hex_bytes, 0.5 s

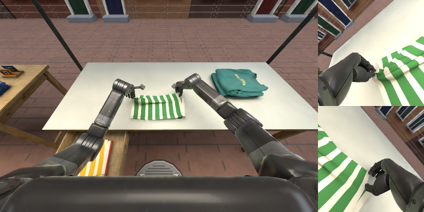R 148 601 549, 1 100 -3, -26 3 96, 31, tips 14 24 124, 21 70 125, 4 70 125, -13 70 122, -27 72 110. L -185 577 496, 0 100 0, 11 0 -99, 0, tips 15 -44 124, 22 -54 127, 4 -45 123, -12 -47 122, -28 -49 109. Base. Head 0 54. Camera 1446, 0 81 58, 100 0 0

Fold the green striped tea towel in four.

801850903800800800ACC800800800800800800800800800800800800800800800800800800800800800FED800800800800800800800800800800800800800800800800800800800800
